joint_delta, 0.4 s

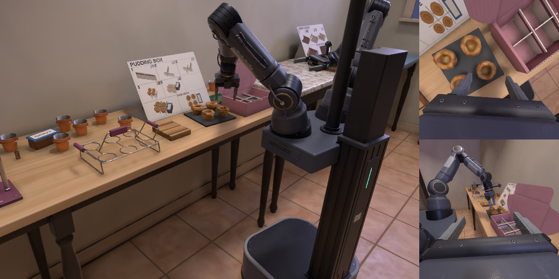R joints 56 19 14 117 49 90 29, 337 -231 247, 19 98 -7, 98 -18 11, 110. L joints 34 30 47 116 -55 42 15, 450 170 113, 24 -16 -96, -53 -85 1, 76. Torso joints 556. Base. Camera -699 1095 598, 73 -53 -44, -58 -82 3

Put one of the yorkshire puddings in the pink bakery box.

R500498500500500501501500 L498519487502472489513500 T499 B500500500
